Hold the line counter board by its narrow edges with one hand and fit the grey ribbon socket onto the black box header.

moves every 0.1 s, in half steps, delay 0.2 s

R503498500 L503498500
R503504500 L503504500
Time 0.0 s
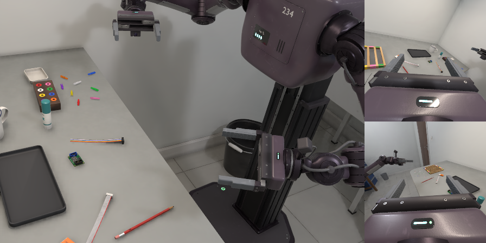C536 R486621511517507402402505483110e540631615 L542633407401507511509470595110e662648449

R503518500e500518500 L503520500e500518500
R501534502e497536500 L501536502e499536498
R501540502e497544500 L501542502e499544498
R501536502e497542500 L500534500e497542497
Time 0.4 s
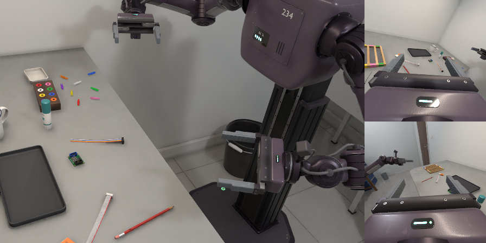C536 R486625511518507402402505483110e541635615 L542637407401507511509470595110e662652450

R503524500e497530500 L503522500e497530497
L503508500
hold
hold
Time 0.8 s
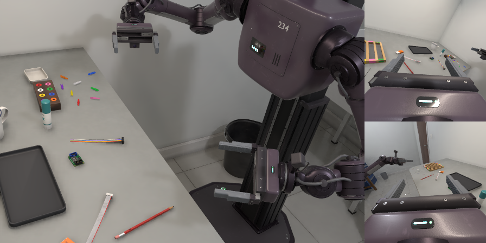C536 R486631511518507402402505483110e540641615 L542643407401507511509470595110e662658449

hold
hold
R498506491501500502460 L491500505499498498460
R492514478505498503460 L477500510497496497460
R479528457511496507460 L453502519496490493460
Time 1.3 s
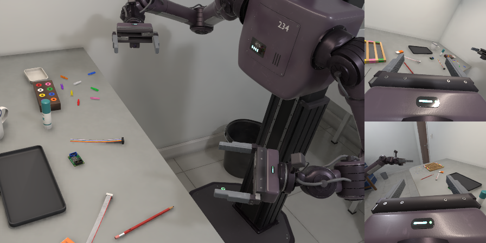C536 R486631511517507402402505483110e540641615 L542643407401507511509470595110e662658449

R469540439518492508500 L437504528494484487500
R465544435522490510500 L432504535491480484500
R468544438525490513460 L438504538490480482460
R470542444525492513462e420474456 L447502540492480481464
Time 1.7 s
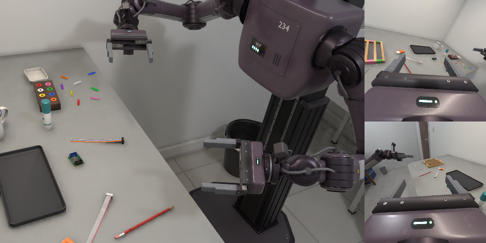C536 R482636502521515403402502479099e529636614 L532644410401514504500472596096e657661448

R473538447525492513500e428494438 L456502541492480481500e451524516
R474536446525488513500e429498426 L460504542490478482500e448524529
R474536448526488512500e433496418 L461504547490478482500
R479532454523488512500 L470506544493482482500
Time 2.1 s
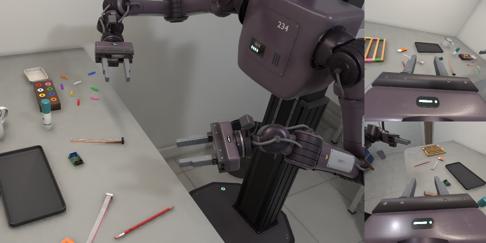C536 R474647488527537411405497470047e508629600 L518645420405528485480482596046e645666451

R484524463519490510500 L479504539495488485500e473502478
R488520468515492508500e463480448 L483502536495488488500e473490428
R488518471514492507500e467474455 L486502533497488490500e461478399
R488514476512494505500e473476460 L491506529498490491500e450470395
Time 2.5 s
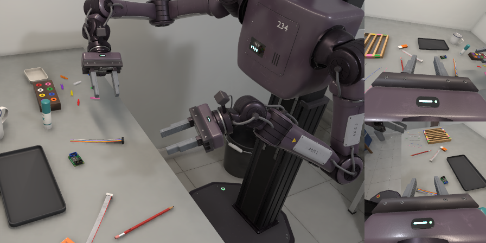C536 R469654478531552420408495461047e498627586 L510646429412539473466490594046e638667447

R490512479511496507500e477482464 L491504526498492494500e438464403
R493512482510496505500e481482466 L492504528498494494500e425454409
R494512481510494505500e482482463 L492502531499494493500e409442415
R492512481510494505500e482480460 L493504529498494491500e394426422
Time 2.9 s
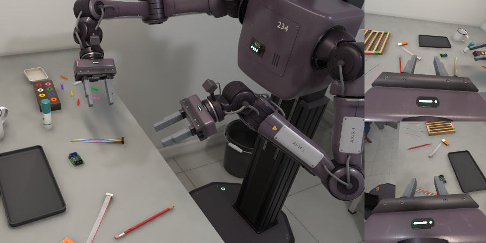C536 R466658473532560427410495457047e493622578 L508647435417543466460494591046e625658424

R493512480508494503500e483480459 L495502531498494494500e389410432
R492514481508494503500e485480458 L495502534499496496500e392398445
R492514481510494505500e486478456 L497502537
R493514480510496505500e486476456 L497500537500498497500
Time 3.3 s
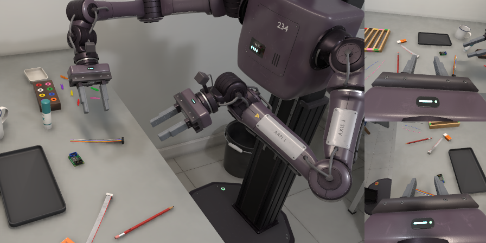C536 R464661469533565432412495453047e490619572 L506648441420546462456498590046e608644411

R493512480510496505500 L497500537499496496500
R490518477510494505500e489472438 L497502545e436432505
R482536460515488505500e489454398 L496506569e442454521
R477544451519488507500e499442364 L498508584e438472532
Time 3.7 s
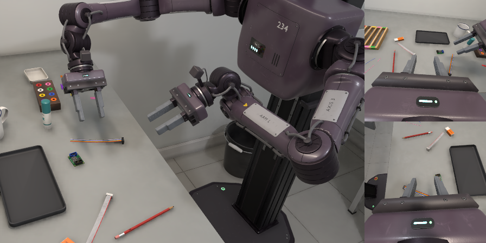C536 R462664465534571438414496449047e488614564 L504649447422548460454499589046e589621404

R478538459516490507500e514454369 L500508571500500500500e452484539
R485534471511494507500e524472384 L504506557e458496534
R489534475510496505500e537488387 L506506553
R490532477507496505500e542500401 L506508550
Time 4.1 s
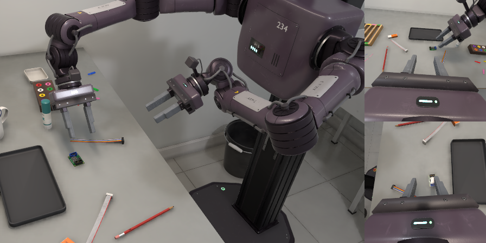C536 R456674455536579451419500441047e489603535 L502651463422548459453500588046e572609412

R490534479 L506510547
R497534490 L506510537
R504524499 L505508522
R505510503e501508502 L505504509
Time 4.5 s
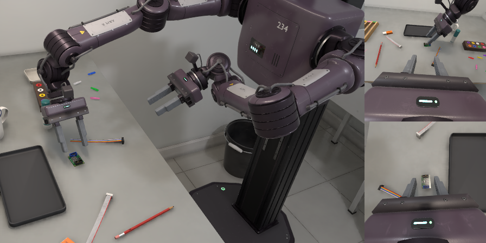C536 R454681450535582454421500439047e496604521 L502653473422548459453500588046e566608418

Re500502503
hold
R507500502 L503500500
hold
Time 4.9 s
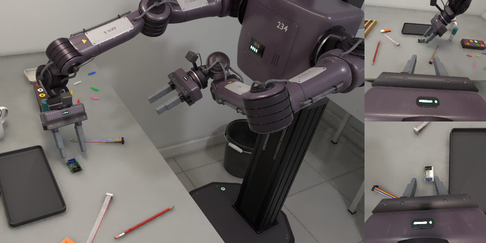C536 R453684449535582454421500439047e496605520 L503654476422548459453500589046e565608421

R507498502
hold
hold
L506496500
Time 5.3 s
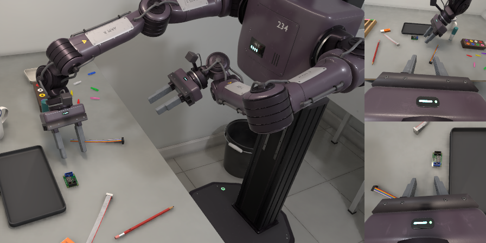C536 R453684449535582454421500439047e496606520 L503654476422548459454500589046e565608421

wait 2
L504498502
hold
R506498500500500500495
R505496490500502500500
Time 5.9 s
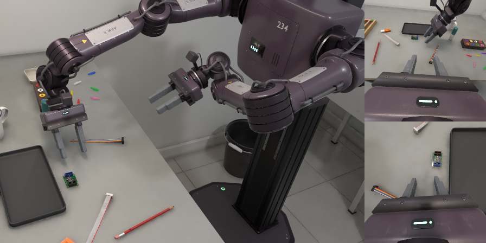C536 R453684449535582454421500439047e496606520 L503654476422548459453500589046e565607421

R503494479500506500500e508504488
R507494468500512500500e505502490
R509492458500516503500e505500490
R509492452500516503500e510500487
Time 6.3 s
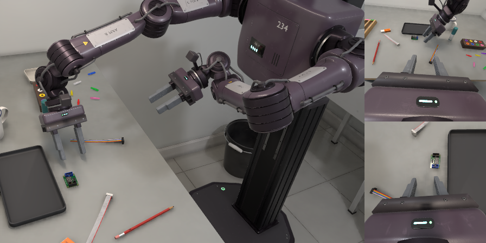C536 R453684447535582454420501441042e497606519 L503654476422548459453500589046e565607421

R511494451500514500500
R512500456500510500500
R512506458498506501500
R508514469e523530478
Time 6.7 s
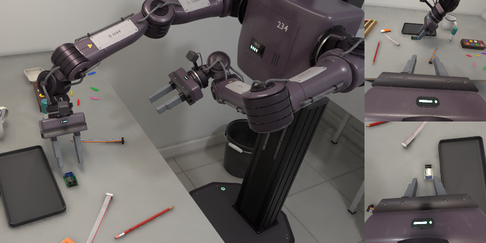C536 R454683435529582450413501451042e501607514 L503654476422548459454500589046e565607421

R508522485e515530490
R507520496e510526497
R507516502e504518502
R505508503e500510503
